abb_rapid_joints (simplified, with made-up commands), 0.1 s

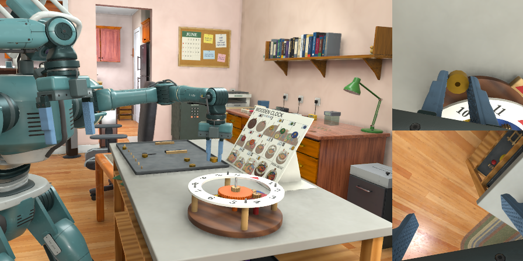R joints 140 51 -109 118 -60 91 -117, 363 -199 283, 12 0 -99, 0 100 0, 110. L joints 99 51 -96 84 -84 92 133, 520 311 130, -1 0 -100, 98 17 -1, 27. Torso joints 323. Base. Camera 871 -772 424, -36 92 -17, 93 37 3
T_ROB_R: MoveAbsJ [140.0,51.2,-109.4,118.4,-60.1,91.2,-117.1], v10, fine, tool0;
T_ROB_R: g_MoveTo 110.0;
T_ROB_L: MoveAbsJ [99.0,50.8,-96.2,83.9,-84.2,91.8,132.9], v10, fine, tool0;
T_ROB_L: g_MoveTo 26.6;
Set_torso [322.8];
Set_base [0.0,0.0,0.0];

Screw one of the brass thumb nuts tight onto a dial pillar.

T_ROB_L: MoveAbsJ [98.1,41.8,-95.5,73.5,-84.3,91.6,134.5], v500, fine, tool0;
T_ROB_L: g_MoveTo 0.0;
